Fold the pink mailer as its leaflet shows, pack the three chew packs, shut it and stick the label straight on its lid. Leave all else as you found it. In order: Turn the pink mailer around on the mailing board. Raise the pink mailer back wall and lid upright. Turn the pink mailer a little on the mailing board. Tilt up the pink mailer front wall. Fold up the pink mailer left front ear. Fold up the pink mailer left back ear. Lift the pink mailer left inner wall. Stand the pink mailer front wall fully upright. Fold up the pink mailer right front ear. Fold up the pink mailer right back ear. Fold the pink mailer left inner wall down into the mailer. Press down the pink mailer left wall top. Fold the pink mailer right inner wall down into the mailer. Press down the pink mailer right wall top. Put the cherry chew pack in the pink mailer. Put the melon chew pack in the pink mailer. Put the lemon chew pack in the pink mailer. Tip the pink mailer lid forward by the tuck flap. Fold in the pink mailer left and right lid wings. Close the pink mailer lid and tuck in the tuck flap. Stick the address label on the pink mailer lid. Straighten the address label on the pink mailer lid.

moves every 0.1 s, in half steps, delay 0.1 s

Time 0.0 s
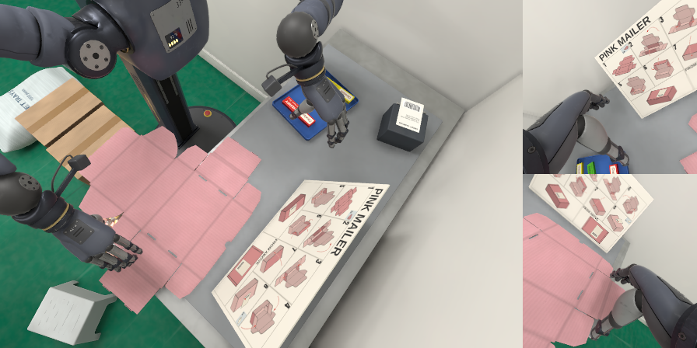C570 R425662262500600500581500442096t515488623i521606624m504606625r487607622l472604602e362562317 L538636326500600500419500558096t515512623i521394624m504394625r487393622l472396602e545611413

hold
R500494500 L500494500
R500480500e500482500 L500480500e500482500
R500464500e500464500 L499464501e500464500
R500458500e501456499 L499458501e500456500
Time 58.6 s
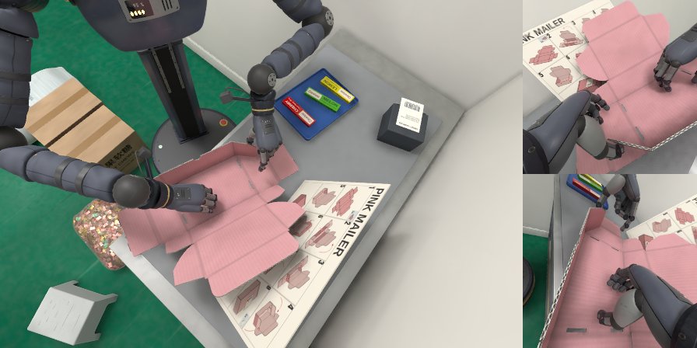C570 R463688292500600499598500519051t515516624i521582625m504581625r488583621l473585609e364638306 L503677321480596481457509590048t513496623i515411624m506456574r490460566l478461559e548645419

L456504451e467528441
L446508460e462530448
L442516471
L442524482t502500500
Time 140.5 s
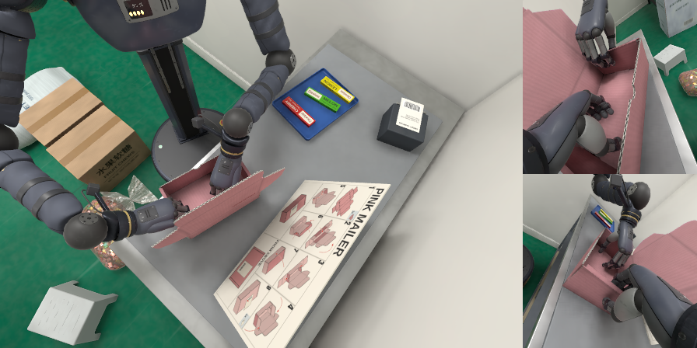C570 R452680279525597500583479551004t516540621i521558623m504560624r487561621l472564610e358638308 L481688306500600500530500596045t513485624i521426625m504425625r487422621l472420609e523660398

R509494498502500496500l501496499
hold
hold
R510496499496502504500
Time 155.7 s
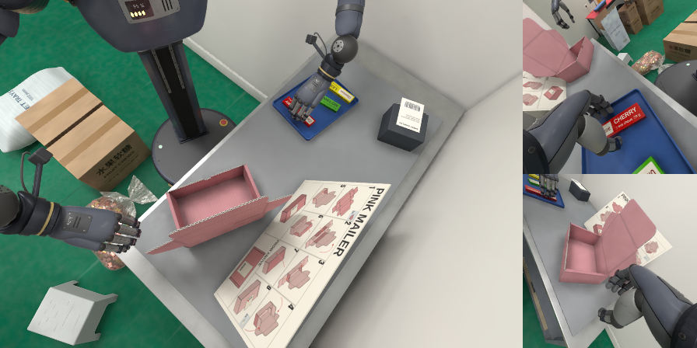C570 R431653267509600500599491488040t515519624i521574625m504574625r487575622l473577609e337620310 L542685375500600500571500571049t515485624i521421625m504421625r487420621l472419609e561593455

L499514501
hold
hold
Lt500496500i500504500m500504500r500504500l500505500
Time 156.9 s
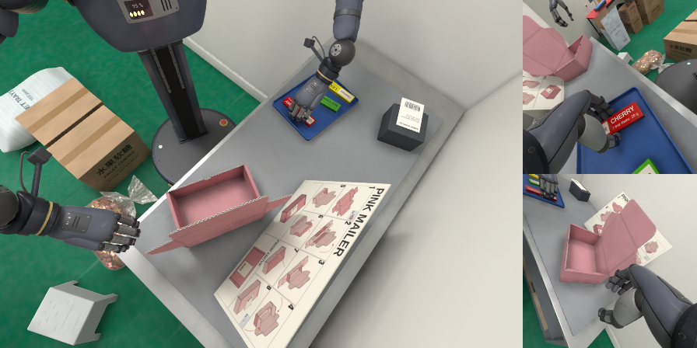C570 R430653267509600500599491488040t515519624i521574625m504574625r487575622l473577609e337620310 L541688374500600500571500571034t515478624i521428626m504431625r487431621l472432609e561595454

Lt500501500i500507499m500504500r500505500l500505500
Lt500501500i500507499m500499500r500499500l500505500
Li500506500m500499500l500505500
Lt500496500i500501500m500501500r501501500l500499500
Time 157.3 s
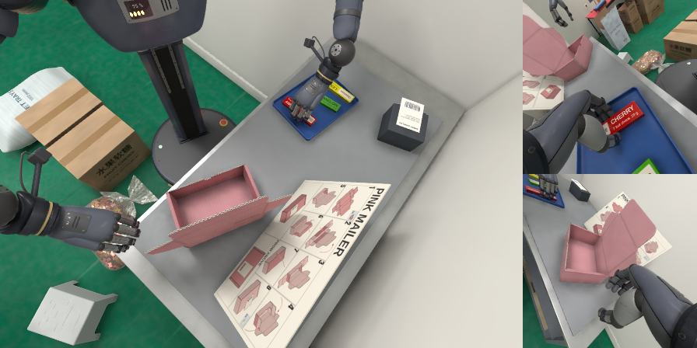C570 R430653267509600500599491488040t515519624i521574625m504574625r487575622l473577609e337620310 L541688374500600500571500571032t515479624i521433626m504432625r487432622l472439609e561595454

Lt500490498i500503499m500503499r501501500
Lt501484497i500505498m500504499
Li500506498r500502500
Li500508498m500504499r500502499
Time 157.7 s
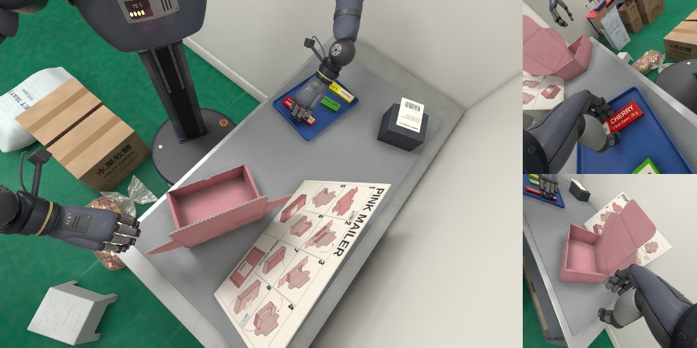C570 R430653267509600500599491488040t515519624i521574625m504574625r487575622l473577609e337620310 L542688375500600500571500571029t516476624i521432625m504433625r488433622l473436609e561595454

Lm500505499
Lr500502499
hold
hold
L492464488500496500500
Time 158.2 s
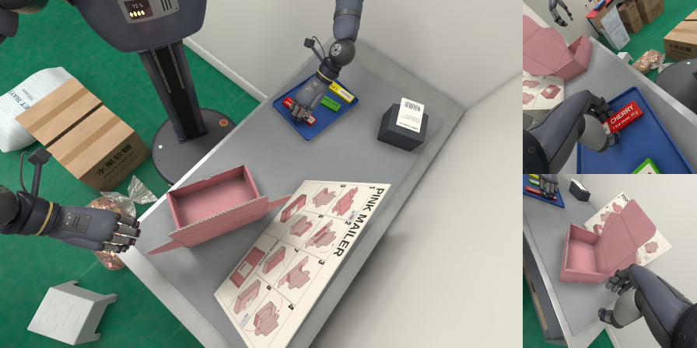C570 R430653267509600500599491488040t515519624i521574625m504574625r487575622l473577609e337620310 L542688375500600500571500571028t516476624i521432625m504433625r488434621l473436609e561595454

L482428476500492500500
L469428458500480500500
L457454445500468500500
L453470438500462500500
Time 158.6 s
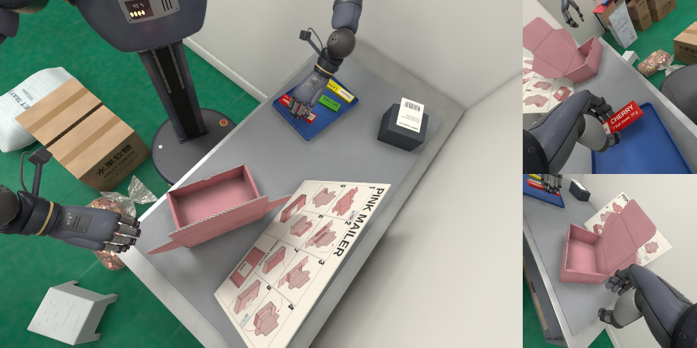C570 R430653267509600500599491488040t515519624i521574625m504574625r487575622l473577609e337620310 L536676366500600500560500580028t516476624i521433625m504433625r488434621l473436609e561593455

L451476439501460501500
L453478438500460500500
L453478438500460500500
L453476438499460501500
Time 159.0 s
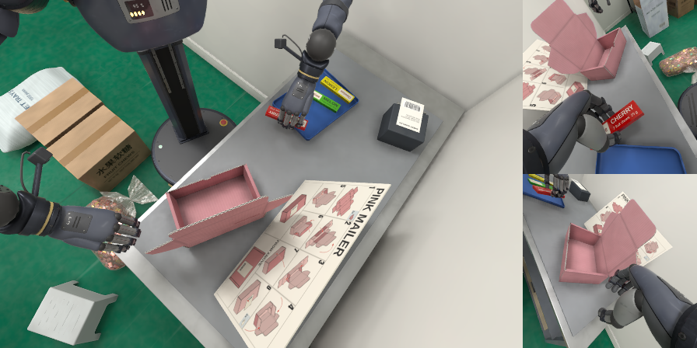C570 R430653267509600500599491488040t515519624i521574625m504574625r487575622l473577609e337620310 L525671353500600501535499594028t516476624i521433625m504433625r488434621l473436609e562605448

L453476438499458501500
L453476438500458500500t499487497r500501500e492584422
L454478436499460499500
L454482436499460499500
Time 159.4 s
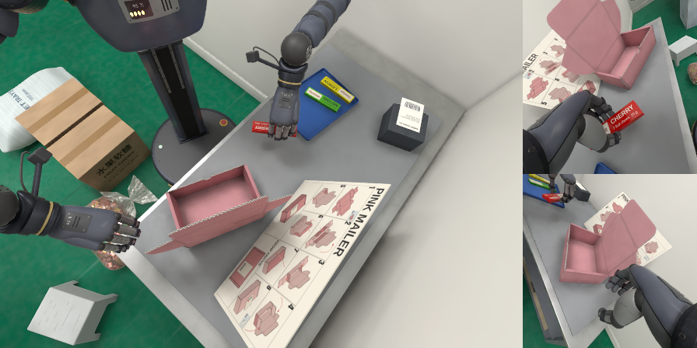C570 R430653267509600499599491488040t515519624i521574625m504574625r487575622l473577609e337620310 L515666340500600500506500600028t515476624i521433625m504433625r487433621l473436609e561623432

L453488438500460500500
L453492435500460500500
L453496435500460500500
L452498433500462500500
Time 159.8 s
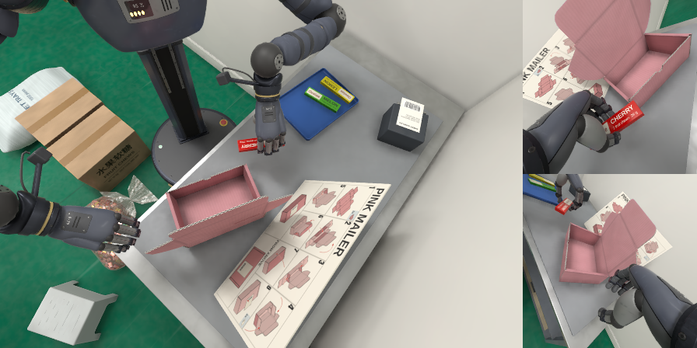C570 R430653267509600500599491488040t515519624i521574625m504574625r487575622l473577609e337620310 L506664326499600500476500597028t515476624i521433625m504433625r487433622l473436609e551639409

L449500430501466499500
L442500423501478499500
L437500414e438506400
L436500410499498499500e440494408
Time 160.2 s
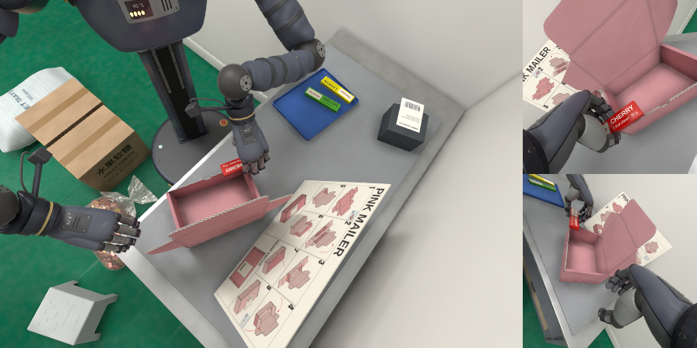C570 R430653267509600500599491488040t515519624i521574625m504574625r487575622l473577609e337620310 L494664309500600501460499592028t515476624i521433625m504433625r487433622l473436609e537644386

L436502410e437492417
L439512415e438494430
L445530423e442498447
L465564451e460512482
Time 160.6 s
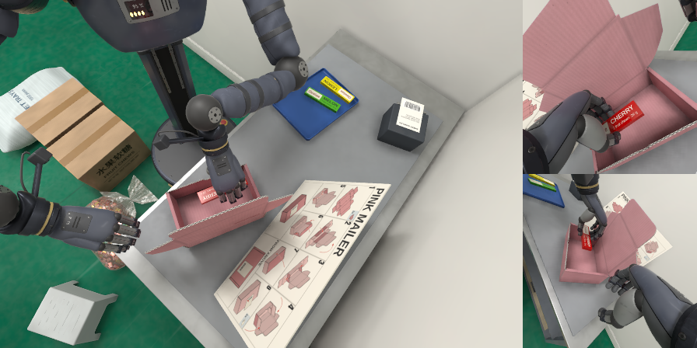C570 R430653267509600500599491488040t515519624i521574625m504574625r487575622l473577609e337620310 L481667291500600501460500592028t515476624i521433625m504433625r487433622l473436609e524643370

L486592478e478526514
L497594497e490530525
L503574503
L503548503
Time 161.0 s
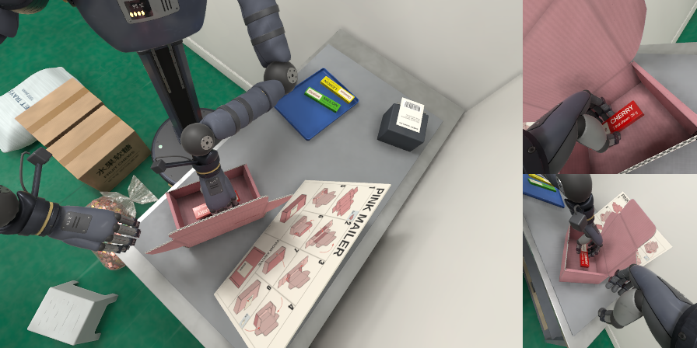C570 R430653267509600500599491488040t515519624i521574625m504574625r487575622l473577609e337620310 L479684288500600500460500592028t515476624i521433625m504433625r487433622l473436609e520648373

L501528501t500490498i500505499m501504499
L499514501t500497500i500502500m500501500r500501500
Lt500501500i500499500m500499500r500499500l500499500
Lt500502500i500498500m500498500r500497500l500497500
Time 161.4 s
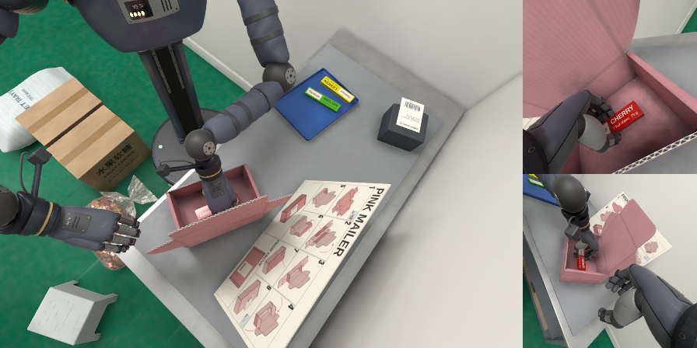C570 R430653267509600500599491488040t515519624i521574625m504574625r487575622l473577609e337620310 L478688288500600500460500592030t515478625i521432625m504433626r487433622l473436609e519649374

Lt500503500i500496500m500496500r500496500l500496500
Lt500504500i500496500m500495500r500495500l500495500
Lt500505500i500495500m500492500r500493500l500489500
Lt500505500i500496500r500495500
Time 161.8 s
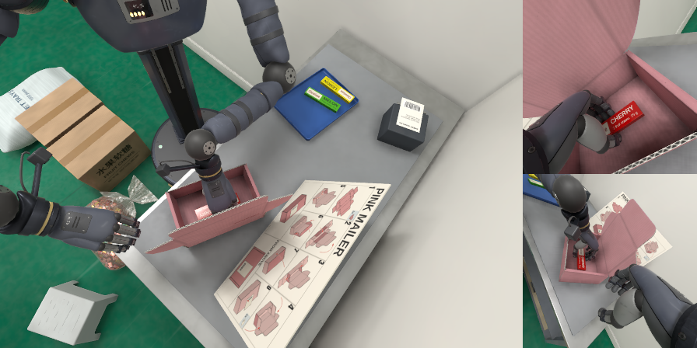C570 R430653267509600500599491488040t515519624i521574625m504574625r487575622l473577609e337620310 L478688288500600500460500592039t515481625i521428625m504427625r487427622l473429609e519649374

Lt500502500m500495500
Lt500499500
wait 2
L500494500t499500500i500498500m500499500r500499500l500498500
L501456501t500503500i500496500m500497500r500496500l500496500
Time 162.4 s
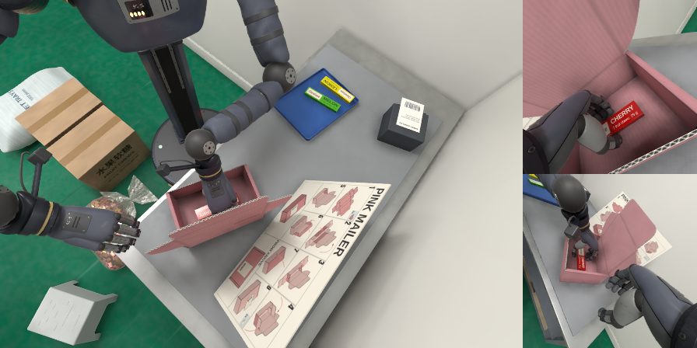C570 R430653267509600500599491488040t515519624i521574625m504574625r487575622l473577609e337620310 L478688288500600500460500592043t515482625i521425625m504423625r487424622l473423609e519649374

L500416503m500498500
L502396506e516468475
L511400512t500501500e521466479
L538422525
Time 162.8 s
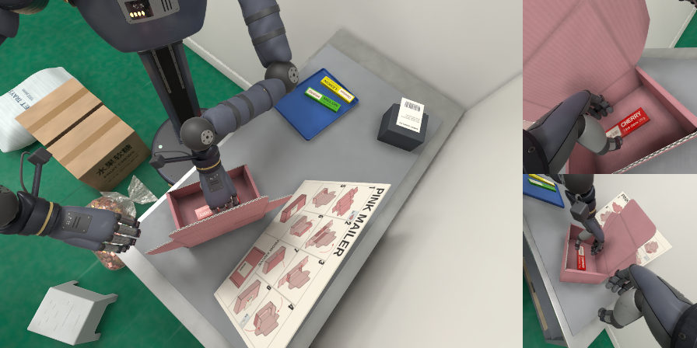C570 R430653267509600500599491488040t515519624i521574625m504574625r487575622l473577609e337620310 L479671289500600500460500592049t515485625i521421625m504420625r487421622l473419609e523643370

L566448538
L585474548501506501500
L590492551501512501500
L593500551500518500500e579486583
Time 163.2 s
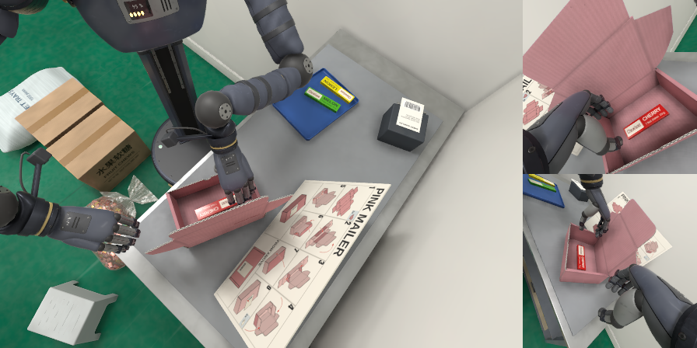C570 R430653267509600500599491488040t515519624i521574625m504574625r487575622l473577609e337620310 L493661297500600500463500593049t515485625i521421625m504420625r487421622l473419609e536642380

L590500551500522500500
L589502555500524500500
L584504562500526500500
L575506573500526500500
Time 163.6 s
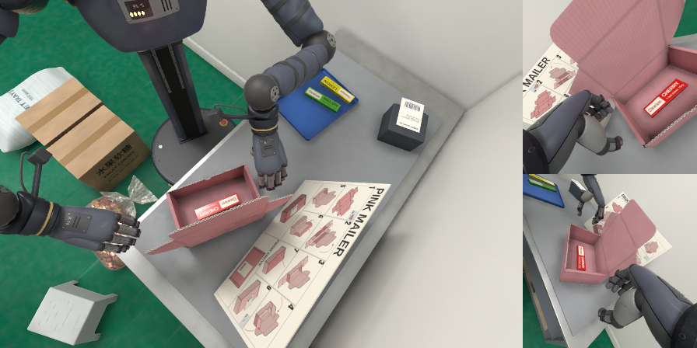C570 R430653267509600500599491488040t515519624i521574625m504574625r487575622l473577609e337620310 L512662309500600500478500598049t515485625i521421625m504420625r487421622l473419609e551637401

L564508582500524500500
L558510587500524500500
L555510590501526501500
L553510590501526501500
